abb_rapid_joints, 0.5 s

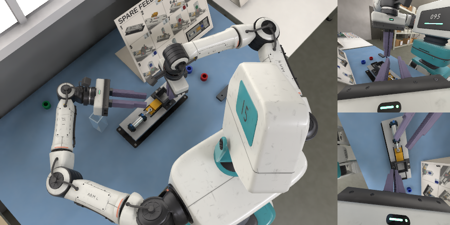R joints 97 20 -85 103 -82 96 -1, 401 -37 142, 0 0 -100, 99 -11 0, 4. L joints 65 37 -68 70 -31 92 -77, 424 67 166, -52 -84 -17, -85 47 25, 30. Torso joints 303. Base. Camera 0 277 1197, 30 -24 -92, -53 -85 4
T_ROB_R: MoveAbsJ [97.3,20.4,-84.7,102.9,-81.8,96.1,-0.6], vmax, fine, tool0;
T_ROB_R: g_MoveTo 4.3;
T_ROB_L: MoveAbsJ [64.7,37.0,-67.6,70.1,-31.1,92.3,-76.5], vmax, fine, tool0;
T_ROB_L: g_MoveTo 29.6;
Set_torso [302.5];
Set_base [0.0,0.0,0.0];

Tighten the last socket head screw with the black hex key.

T_ROB_R: MoveAbsJ [99.4,20.5,-87.1,102.7,-80.2,94.2,61.1], vmax, fine, tool0;
T_ROB_R: g_MoveTo 0.3;
Set_base [-0.1,0.0,0.0];
